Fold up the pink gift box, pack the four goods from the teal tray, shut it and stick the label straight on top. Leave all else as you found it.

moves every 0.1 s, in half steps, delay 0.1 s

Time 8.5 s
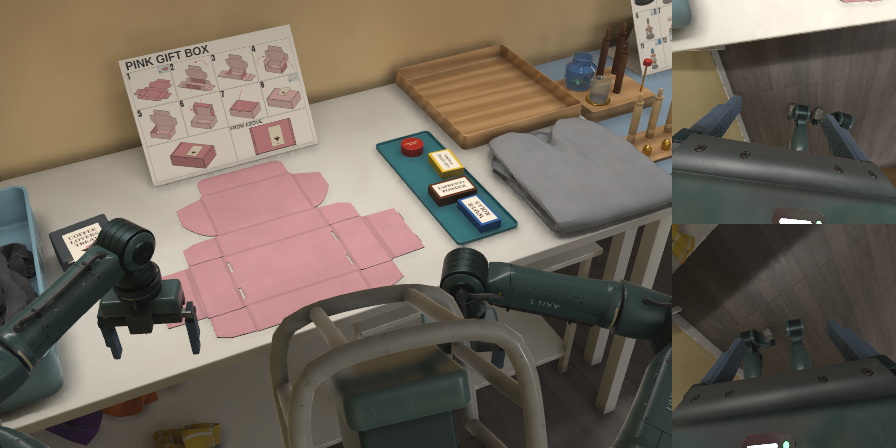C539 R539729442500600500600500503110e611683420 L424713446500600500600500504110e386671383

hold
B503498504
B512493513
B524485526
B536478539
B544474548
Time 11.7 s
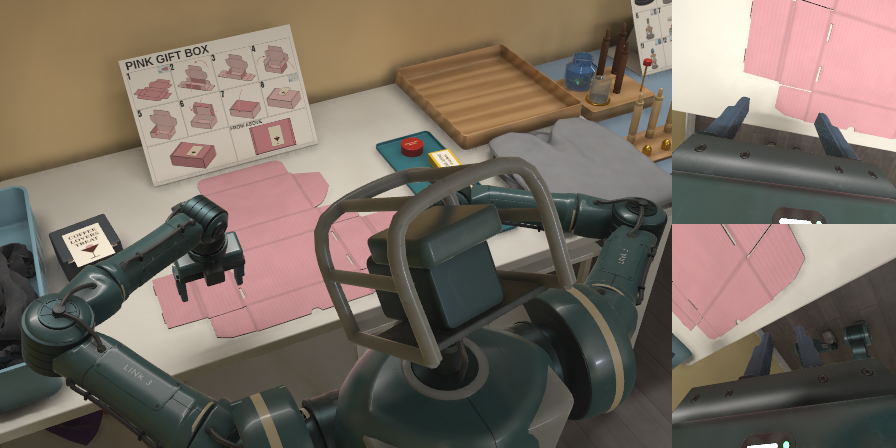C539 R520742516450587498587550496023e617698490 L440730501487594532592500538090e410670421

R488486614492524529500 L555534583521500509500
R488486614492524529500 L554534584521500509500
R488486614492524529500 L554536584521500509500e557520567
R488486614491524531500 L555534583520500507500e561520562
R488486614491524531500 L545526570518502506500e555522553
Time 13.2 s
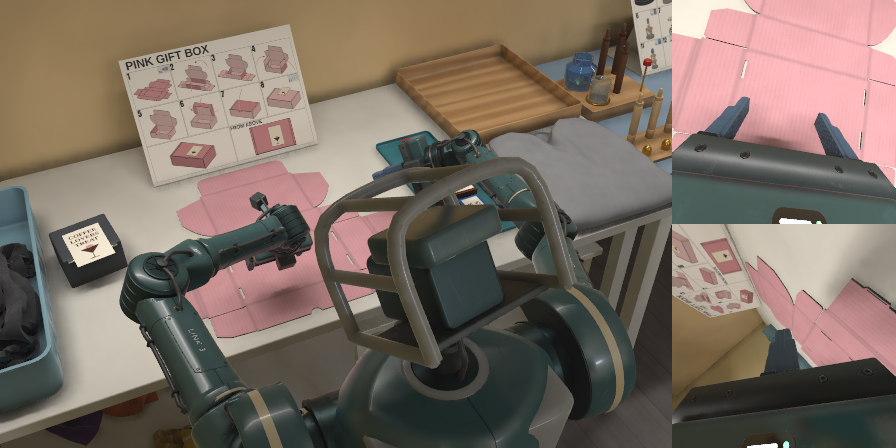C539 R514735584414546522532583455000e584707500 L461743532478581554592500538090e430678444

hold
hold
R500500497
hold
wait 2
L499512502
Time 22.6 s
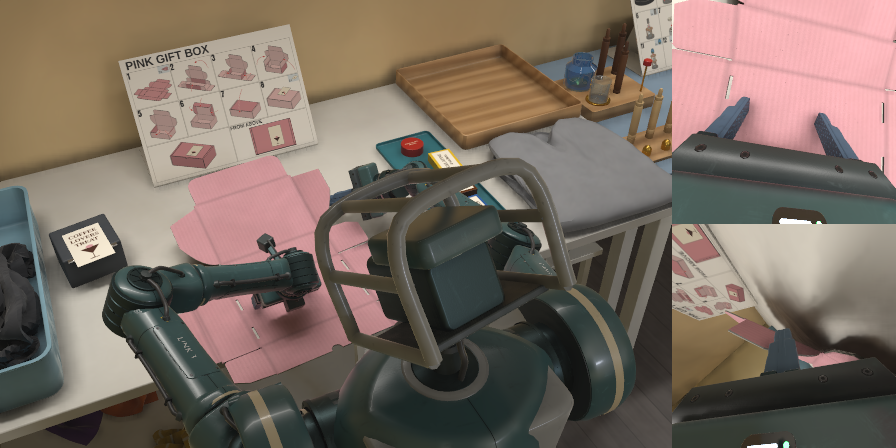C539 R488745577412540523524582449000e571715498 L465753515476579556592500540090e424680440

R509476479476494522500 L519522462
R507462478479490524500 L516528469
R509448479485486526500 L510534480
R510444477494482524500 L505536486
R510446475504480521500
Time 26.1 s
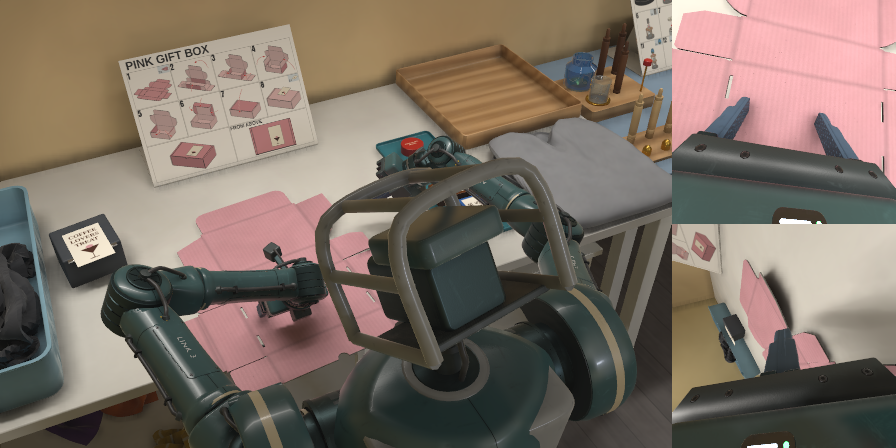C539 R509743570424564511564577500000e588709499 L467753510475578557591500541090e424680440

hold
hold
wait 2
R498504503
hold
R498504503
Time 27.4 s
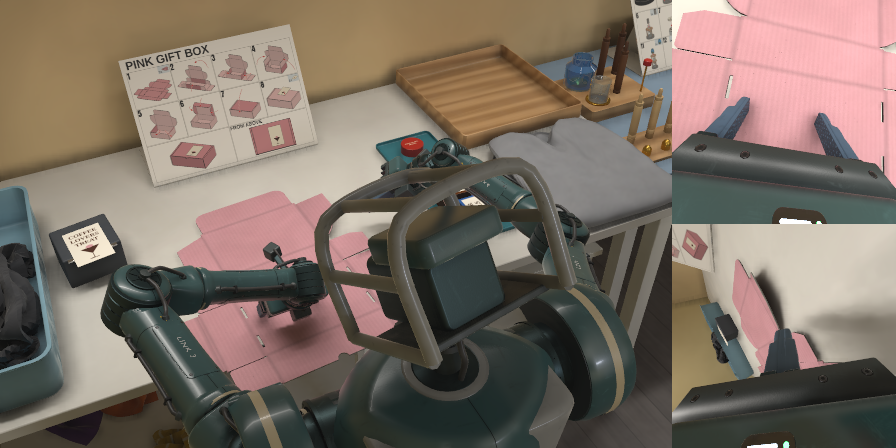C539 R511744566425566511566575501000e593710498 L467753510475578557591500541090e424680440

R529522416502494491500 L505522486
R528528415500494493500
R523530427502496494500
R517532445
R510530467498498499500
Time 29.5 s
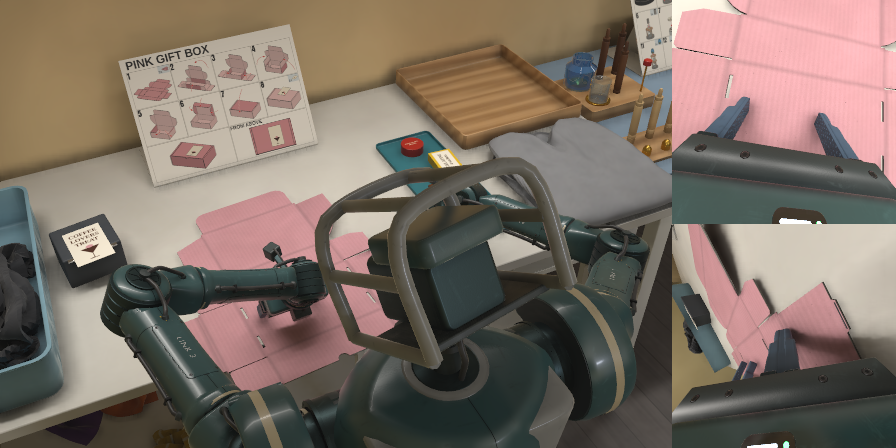C539 R518755544428569509570572505000e613713489 L467753510475579556591500541090e424680440

hold
hold
hold
R502516497
R505518494 L504520488
R510520487500504497500 L504520488494504498500
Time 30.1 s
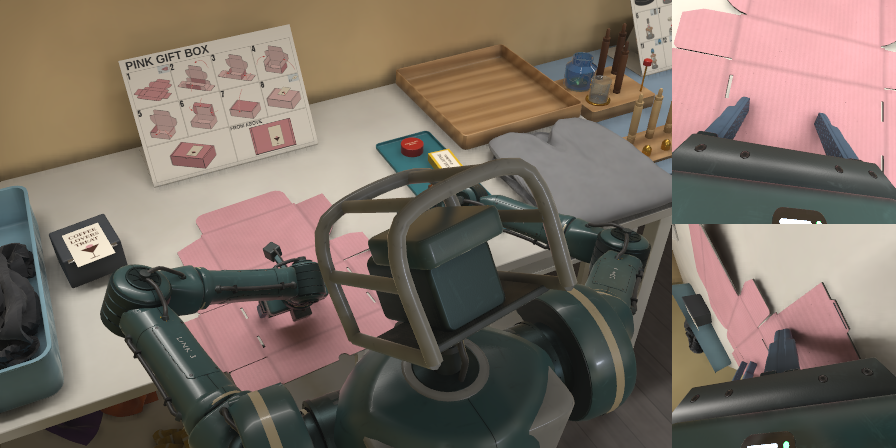C539 R518755544428568510569572505000e614712489 L467753510475579556591500541090e424680440

R516522477498506496500 L505520486494506498500
R520522470496508495500 L504518488494510498500
R523522467496506495500 L506518489494510498500
R520524470496506495500 L503518492496508499500
R516524477 L502518494496506499500
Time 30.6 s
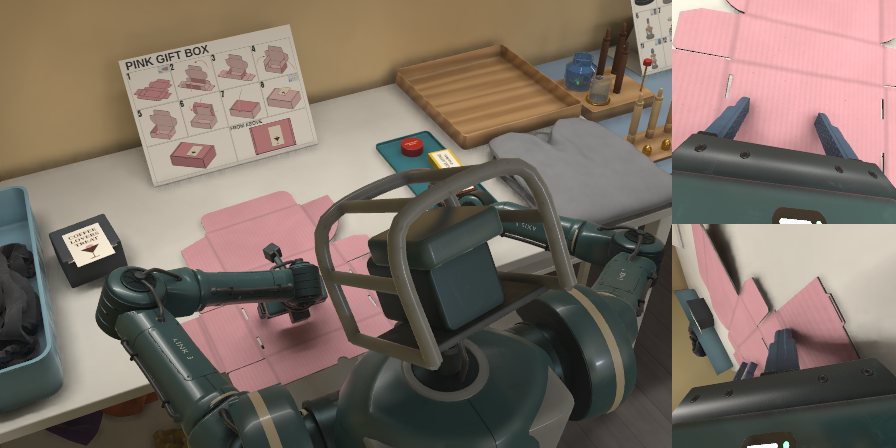C539 R521755539428568515569573502000e621711486 L468753508479580557594500535090e423679439

R511524483
R504522488
hold
hold
R505506491 L500504497
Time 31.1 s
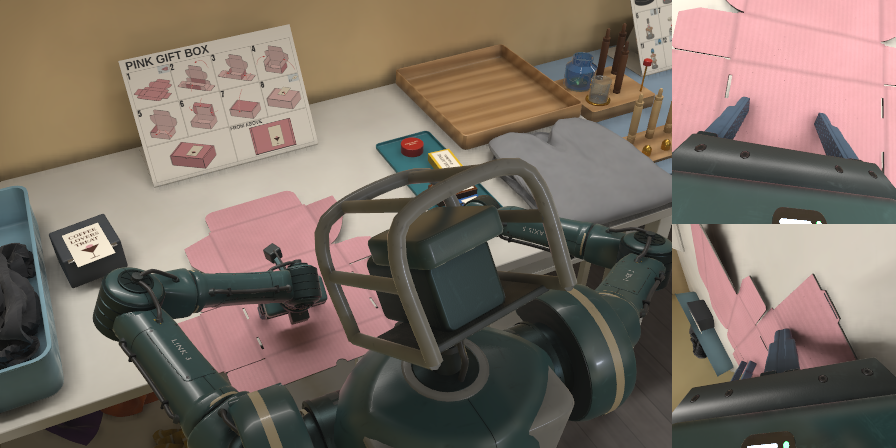C539 R522755538428568516569573500000e622710485 L468753508480580557595500533090e422679438

R504490495495500496500 L500492493
R500470513493502502500 L507478475498496499500e498478493
R495450536493502512500 L514468453500494500500
R490448563489504521500 L521474427500492500500
R485458582484508528500 L525484416500492500500
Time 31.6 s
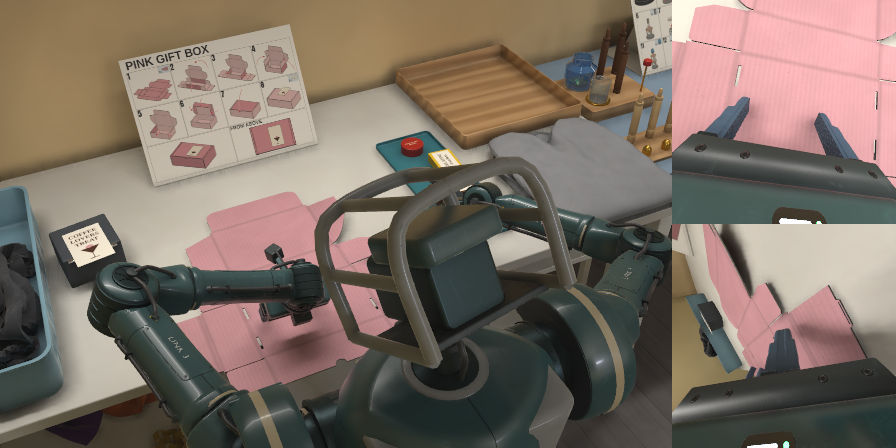C539 R522747544424563514563577494000e619710487 L471748498479581555593500536090e421675436

R477470588481508531500 L524498417500492500500e500492497
R471480586483506532500 L521510430499494502500e508496506
R462494579483504532500 L515520454497496500500
R459504572484502531500 L510524475
R461510561485502526500 L504526488
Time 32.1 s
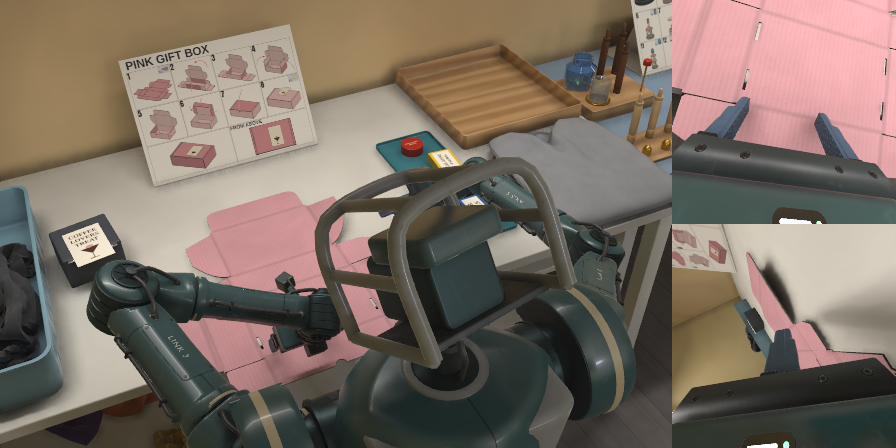C539 R513743567408539508537590477000e598717494 L475751483476581554592500540090e422675437

R467508550489502521500 L501524496500500500500
R480506530493502512500 L500524500
L499528502
R502502504 L499528502
L498524503
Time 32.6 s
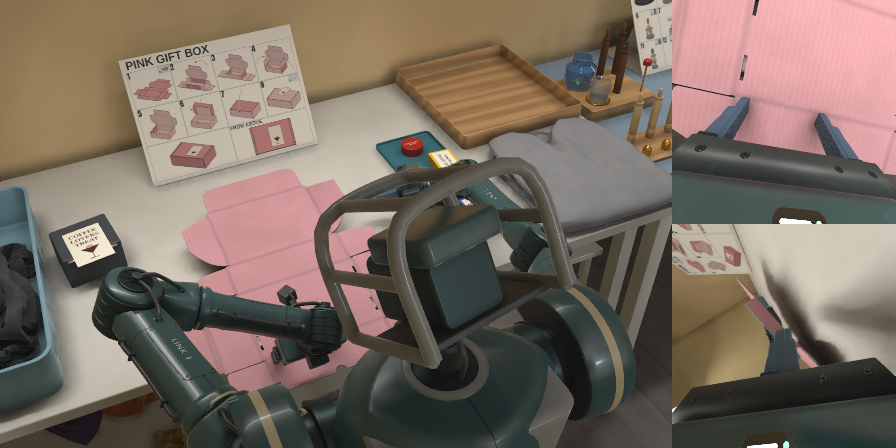C539 R509743572406532507530592473000e583716497 L475757483476581554592500540090e422680438

L499514502
hold
hold
R475504496
R449508491
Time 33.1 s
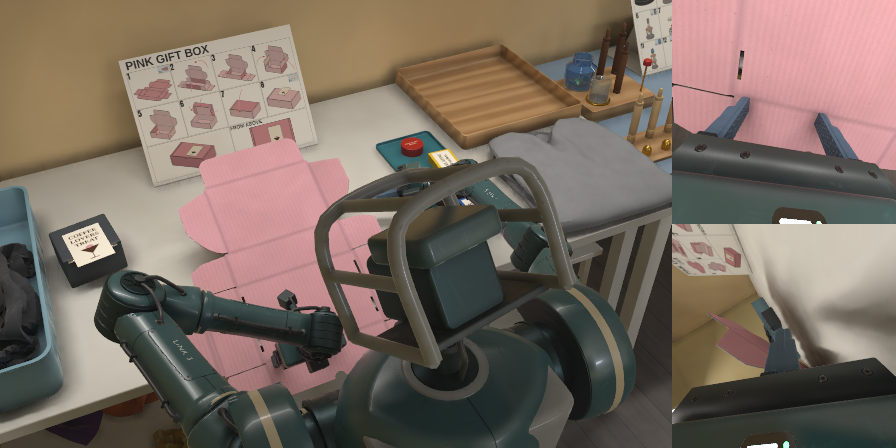C539 R508744572406533507530592473000e582716497 L475759483476581554592500540090e422681439

R423512481
R414512477
R420510476 L501494498
R439508481500502500500 L500486497e501484498
R466504489 L495476506e498476493
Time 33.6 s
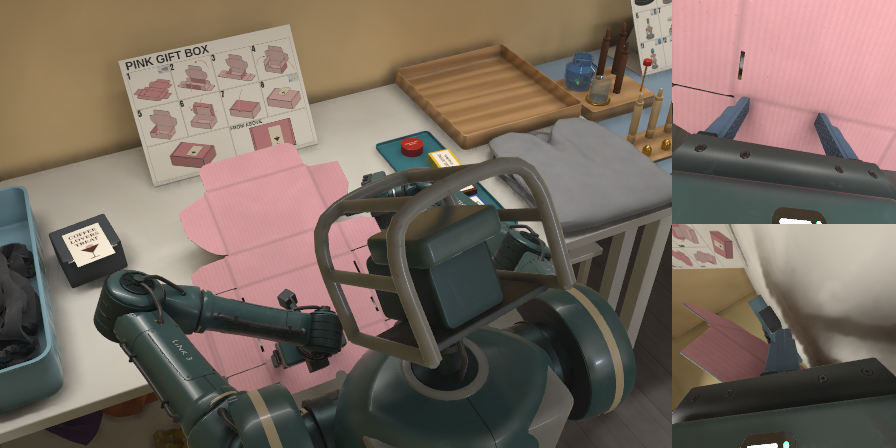C539 R487746567406533508530592473000e573718496 L475756483477581554592500540090e422680438

L489470524
L479466550
L469466570
L463474580e498484493
L465486579
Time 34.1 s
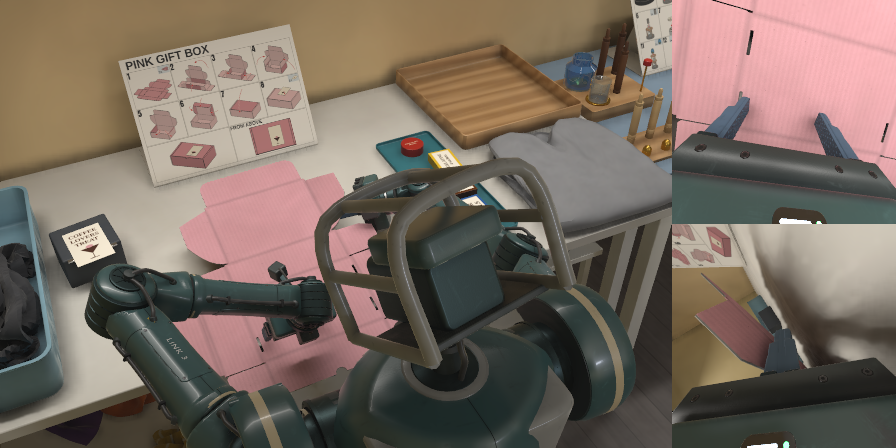C539 R486746567406533508530592473000e573719496 L469749496476581553592500540090e421675436

L475508559
L484528533
L493534515
L496532505
L497532500
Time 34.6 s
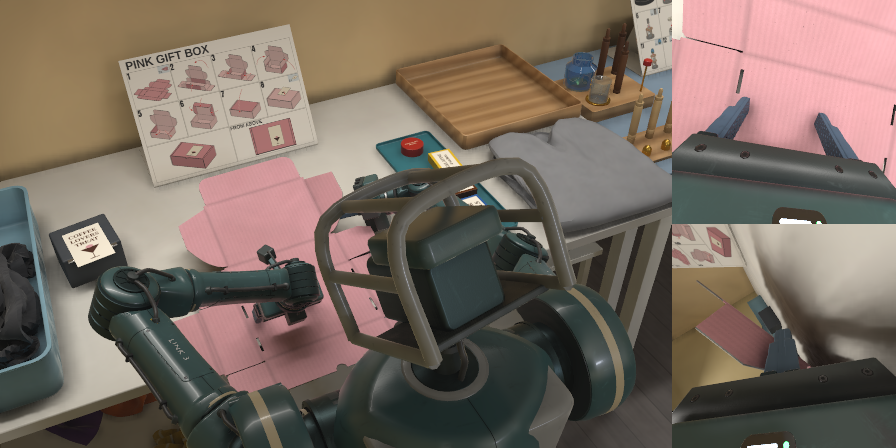C539 R487746567406533508530592473000e573719496 L465753505477581554592500540090e421678437

L498532499
L498530499
hold
hold
R497492500492500504500
R497482500484500511500
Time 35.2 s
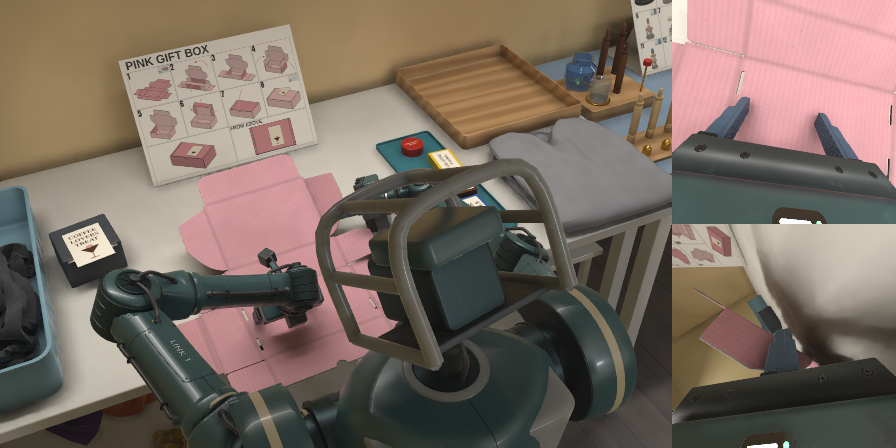C539 R487746566406533508529592473000e573719496 L465753505476580555591500540090e421679437

R497468498477500517500
R498460493473502519500
R502448484471500521500 L501530498
R508440473476496522500
R514436463486488522500 L501530498496504499500
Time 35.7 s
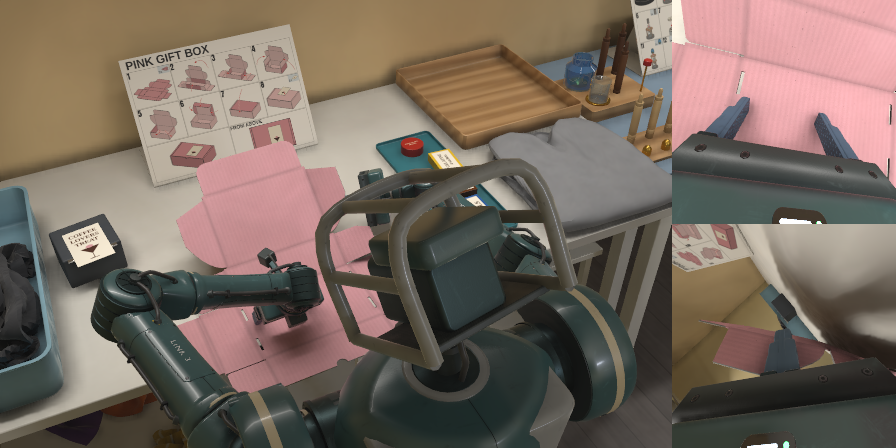C539 R487736564402518502515587453000e577720496 L465753506475580555591500541090e422679438

R521440453495480519500
R523452447509474512500
R524468443521474506500
R525476438524474501500
R529482434524476498500e550496493
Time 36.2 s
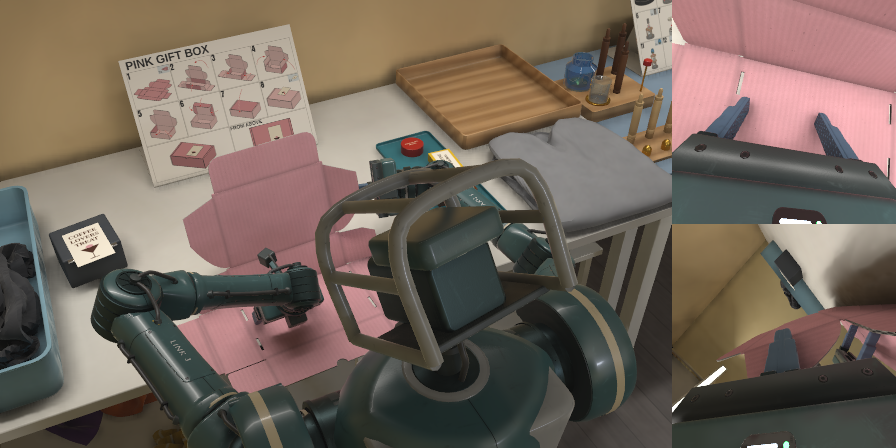C539 R492722550401507485513591460000e587721495 L465753506475580555591500541090e422679438

R533490424525480491500e569494490
R535500416524484486500e579494483
R535514416520492480500e581492480
R534524417516496477500e582486475
R527526430511500479500e568484477
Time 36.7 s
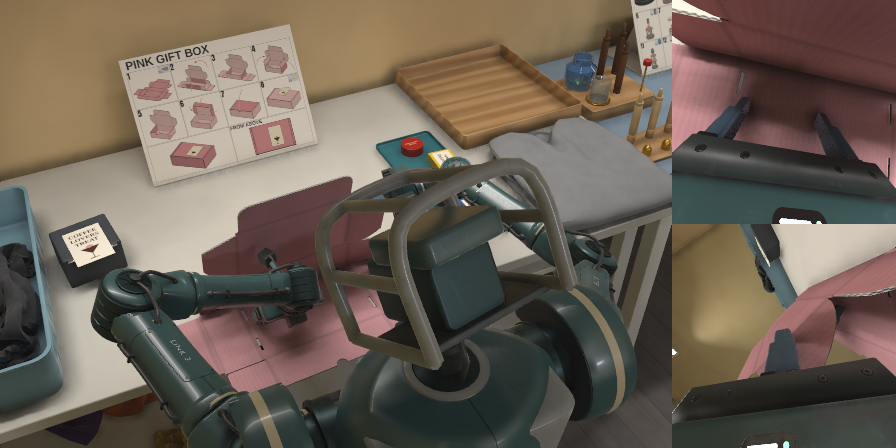C539 R501721529406524475528594482000e607719490 L465753506475580555591500541090e421679438

R518520451508502483500e548482484
R499506494505504491500
R483492538501508496500
R472486572500512497500
R467484588500516497500
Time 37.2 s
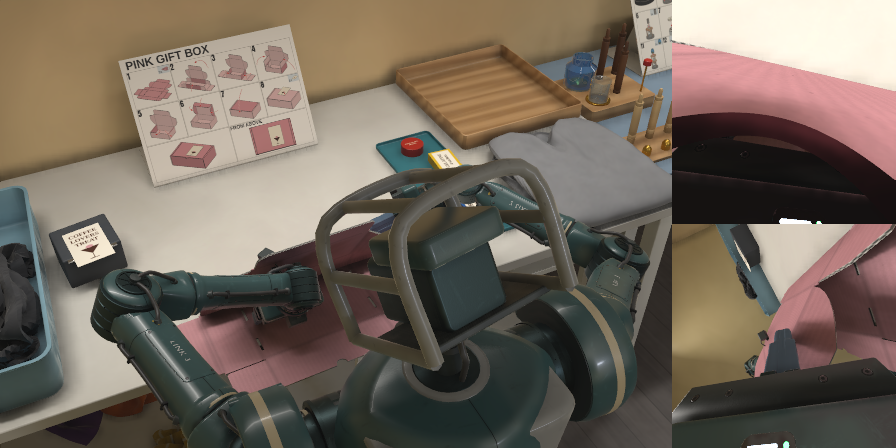C539 R503723526408535481538591485000e609716491 L465753506475580555591500541090e421679438

R465498594501520496500
R468518594503522492500
R472536592507524490500
R478546591511524489500
R501558584515520484500
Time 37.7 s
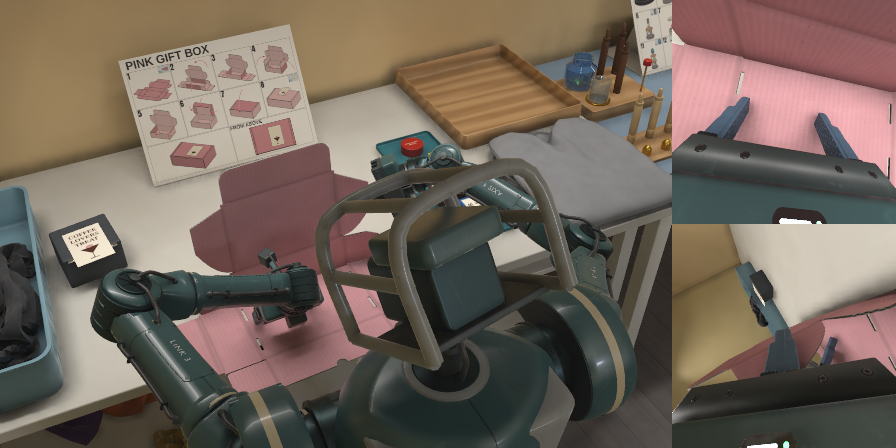C539 R495725550409541499540590482000e595713496 L465753506475580555591500541090e421679438

R525564575518514476500
R550568559519506472500
R563564543520500470500
R568554530516498472500
R558540517511496479500
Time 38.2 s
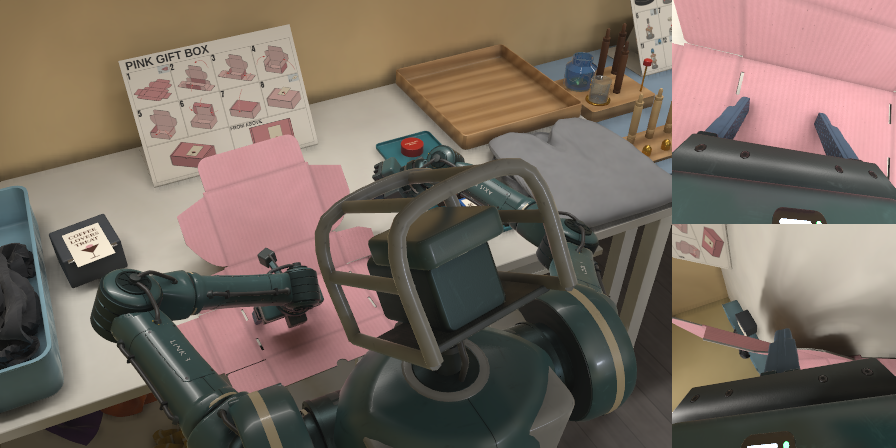C539 R506741565420559514558581493000e595712497 L465753506475580555591500541090e421679438

R537524508
R512512504501498496500
hold
hold
R499504502
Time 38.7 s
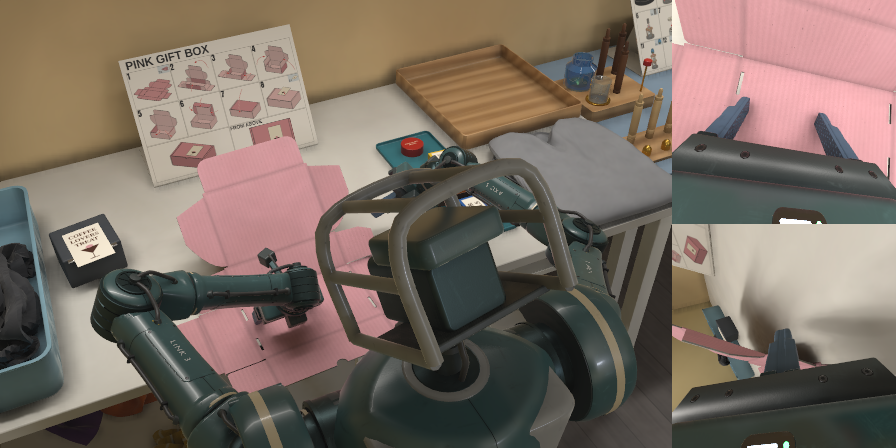C539 R513745566425564514565576498000e597711496 L465753506475580555591500541090e422679438

hold
R500512497
R500524490498498499500
R496534482497496500500
R487538475497494500500
R476528469497496500500
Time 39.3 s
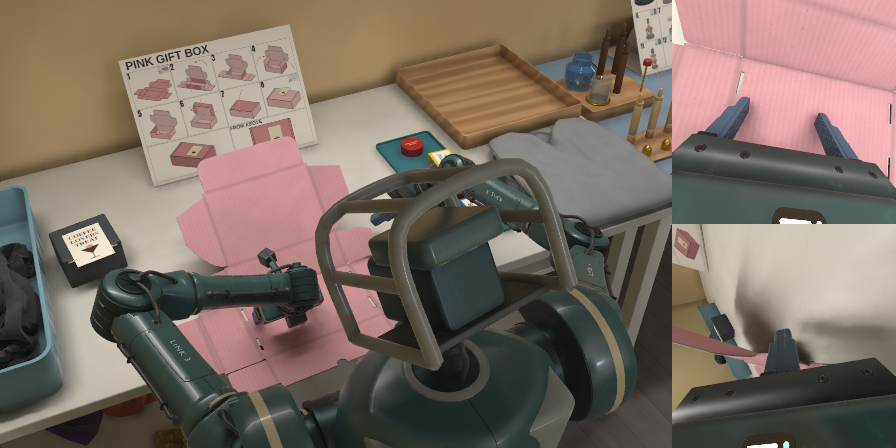C539 R512750562424564512565576498000e598714495 L465753506475580555591500541090e421679438

R467508462e510498497
R473490456 L500530497494502498500
R485476448 L501530498492502497500
R485478438 L501532498486502495500
R482478438 L501532498483502492500
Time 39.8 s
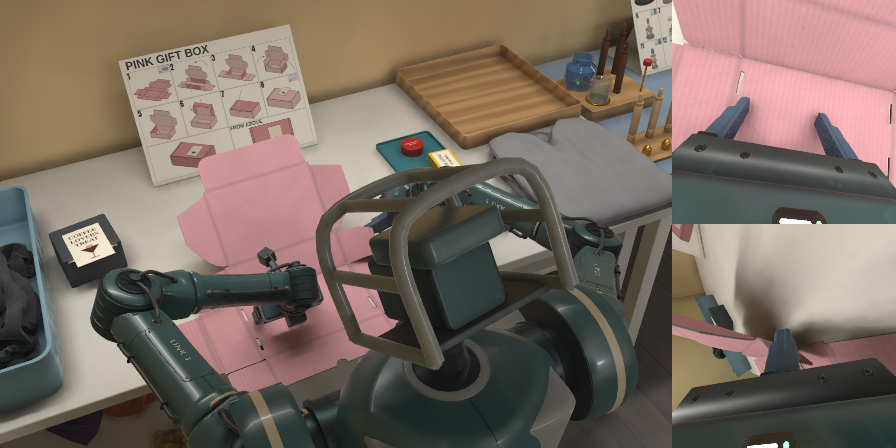C539 R507746550424564512564577498000e605712494 L465753506476581553591500541090e421679438

R470484441 L501532498479502491500e505502504
R457488451 L501532498477502490500
R444494464 L501532498477502490500
R437502477 L500532497477502490500
R436514488 L500532497477502490500
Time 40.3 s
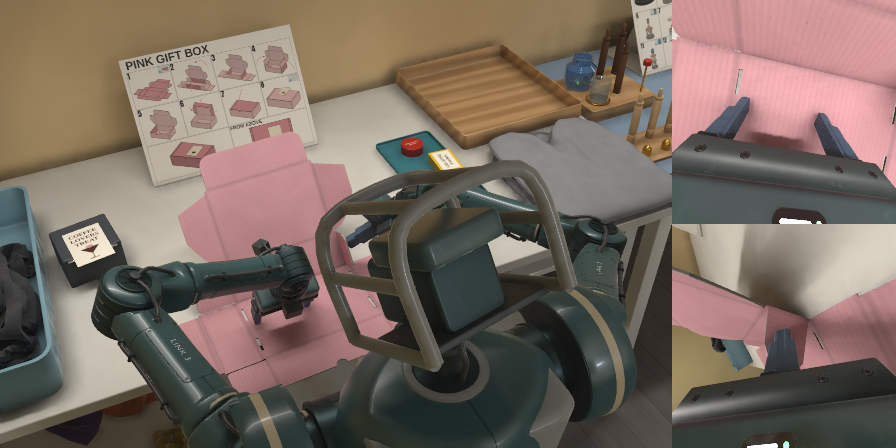C539 R493743538424564511564577498000e602711495 L465754506484591537591500540090e422678438

R439526501 L500532497477502490500
R448534508 L500532497479502491500
R461536511 L500532497479502491500
R477526510 L500532497479502491500
R490514507 L500532497479502491500
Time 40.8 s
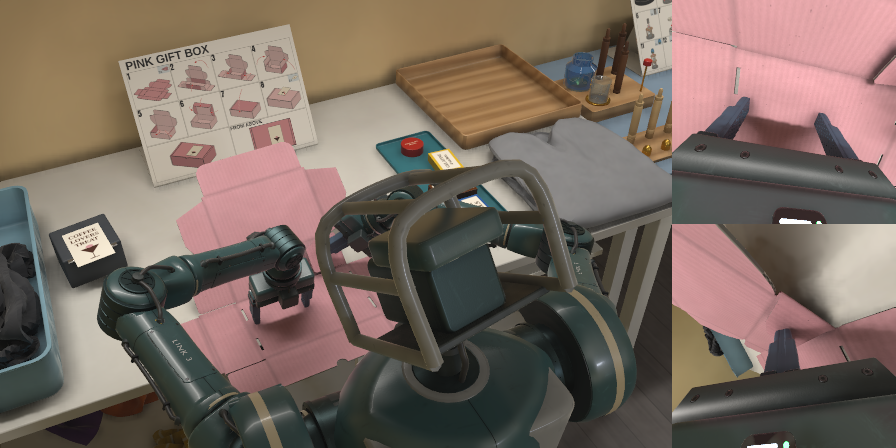C539 R484749539424564510564577498000e591714497 L465754506490597522592500540090e423680439

R506498499 L500532497479502491500
R523480493 L500532497479502491500
R546466490 L500532497480500493500
R564458489e566470490 L500532497482500494500
R579462490501498498500 L500532497485500493500
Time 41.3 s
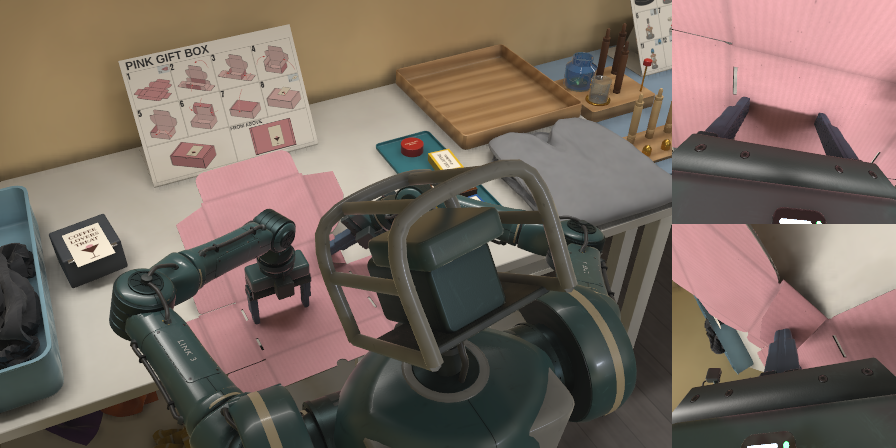C539 R492742537424564511564577498000e600710496 L465755506498600505592500540090e426683442

R589476493502494497500 L500530497490500497500
R585490485508488493500 L500530497494500498500
R567496466516480489500
R555500452523474487500
R553502448524470486500
